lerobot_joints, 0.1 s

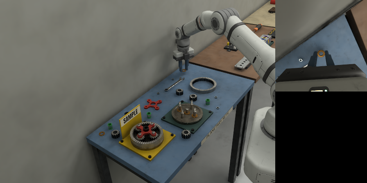R joints 41 64 57 0 60 3, 599 -465 34, -1 0 -100, -69 -72 0, 26. Torso joints 538. Base. Camera 143 881 814, 42 -73 -54, -89 -44 -11
{"j1.pos": 40.7, "j2.pos": 63.6, "j3.pos": 56.8, "j4.pos": -0.1, "j5.pos": 60.0, "j6.pos": 3.2, "grip.pos": 24, "t1.pos": 538.3, "forward.pos": 0.0, "left.pos": 0.0, "turn_left.pos": 0.0}

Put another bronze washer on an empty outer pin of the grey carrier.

{"j1.pos": 38.3, "j2.pos": 55.7, "j3.pos": 71.8, "j4.pos": 0.0, "j5.pos": 53.0, "j6.pos": 13.1, "grip.pos": 15, "t1.pos": 538.3, "forward.pos": 0.0, "left.pos": 0.0, "turn_left.pos": 0.0}
